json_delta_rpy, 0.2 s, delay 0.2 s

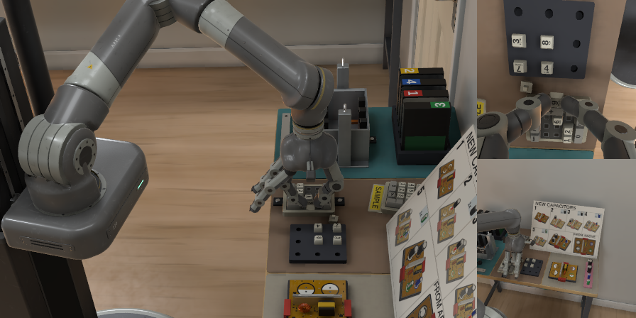R 501 193 68, 0 0 -100, -97 -23 0, 10, tips 0 -18 176, 30 114 165, 0 15 178, -30 113 167. Camera 812 -1008 1180, -28 73 -63, 95 30 -7

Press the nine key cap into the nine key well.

{"arm": {"position": {"x": 0.4, "y": 13.8, "z": -6.4}, "grip": 0.00}}
